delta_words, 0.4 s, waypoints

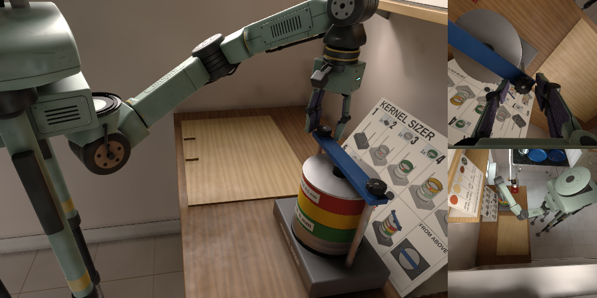R 227 313 586, 0 100 0, -71 0 70, 49. Base. Camera 593, 1 54 84, 100 -1 0

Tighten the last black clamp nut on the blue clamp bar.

R up 4 open 6 B500500500
